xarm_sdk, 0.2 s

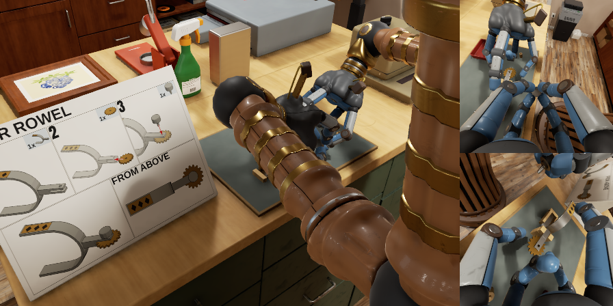R 551 -155 959, -12 71 -70, 99 17 0, 64, tips 0 -42 179, 109 0 179, 0 41 179, 26 0 113. L 446 -80 1041, 12 -76 -64, -49 -61 62, 15, tips 0 18 179, 17 0 179, 0 -17 178, -18 0 179. Camera -65 438 1572, 67 -41 -62, -51 -86 0
right.set_servo_cartesian([550.6, -155.0, 959.0, 179.7, -45.8, 100.1])
right.set_gripper_position(277)
right.move_thumb(0.0, -42.4, 178.8)
right.move_index(109.5, 0.0, 179.0)
right.move_middle(0.5, 40.9, 179.0)
right.move_ring(25.8, 0.0, 113.0)
left.set_servo_cartesian([446.4, -79.9, 1041.4, 136.0, -26.5, -15.8])
left.set_gripper_position(66)
left.move_thumb(0.0, 17.6, 178.6)
left.move_index(17.0, -0.1, 179.0)
left.move_middle(-0.4, -17.3, 178.0)
left.move_ring(-17.7, 0.3, 178.7)

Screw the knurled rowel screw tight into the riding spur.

right.set_servo_cartesian([550.8, -160.9, 964.1, 179.7, -45.8, 100.1])
right.set_gripper_position(282)
right.move_thumb(0.0, -42.8, 179.1)
right.move_index(109.4, 0.0, 179.0)
right.move_middle(0.5, 42.0, 179.2)
right.move_ring(25.8, 0.0, 113.5)
left.set_servo_cartesian([448.7, -82.2, 1041.5, 137.0, -25.1, -15.2])
left.set_gripper_position(1)
left.move_thumb(-1.0, 6.6, 172.6)
left.move_index(3.0, 1.9, 171.0)
left.move_middle(-0.9, -5.4, 171.3)
left.move_ring(-1.8, 1.9, 169.8)
